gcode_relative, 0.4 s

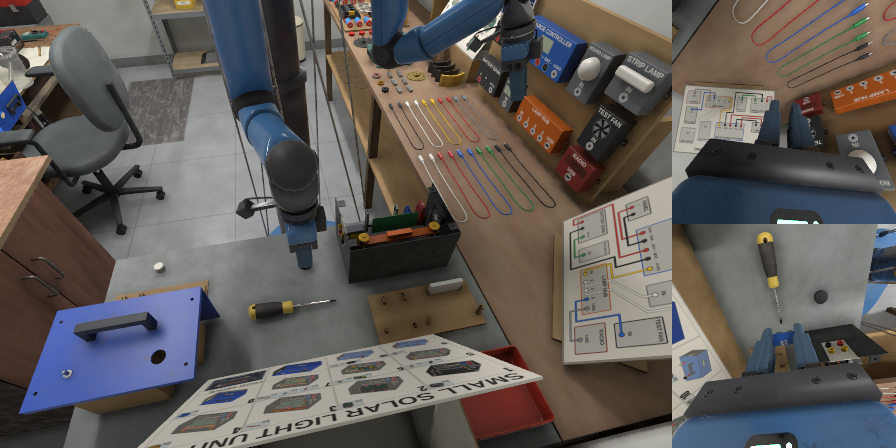R 335 -342 191, -1 -1 -100, -80 59 0, 28. L 455 282 317, 37 7 -93, -17 99 0, 16. Base. Camera 639 -573 726, -44 47 -76, 74 67 -1

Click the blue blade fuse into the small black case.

T1 G91 G1 X30.2 Y101.8 Z-2.8 A0.0 B0.0 C0.0 S0.1
